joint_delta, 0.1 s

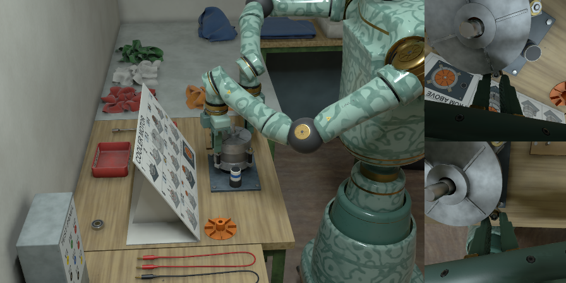R joints 99 15 -110 98 113 -83 92, 434 -30 118, -1 1 -100, 25 -97 -1, 14. L joints 62 7 -50 74 95 -135 -69, 544 69 119, 2 -1 -100, -25 97 -1, 14. Torso joints 328. Base. Camera 635 1354 946, -5 -84 -53, -100 7 -1

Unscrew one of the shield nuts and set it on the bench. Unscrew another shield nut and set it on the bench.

R500500501500501499496500 L500501499501501500507500 B500500500
